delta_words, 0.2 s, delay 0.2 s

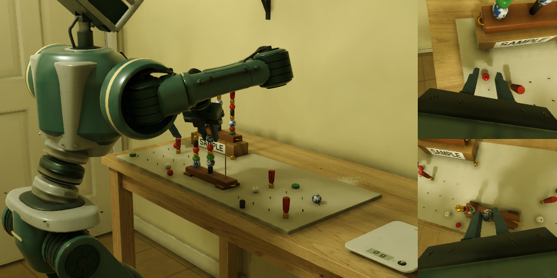R 2 440 1639, 22 86 45, 90 -1 -43, 25. L -123 527 1993, 47 87 16, 32 1 -95, 36. Base. Camera 590, 0 26 96, 100 1 0

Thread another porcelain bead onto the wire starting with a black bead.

R down 7 tipaway 0 close 4 L right 0 B500500500
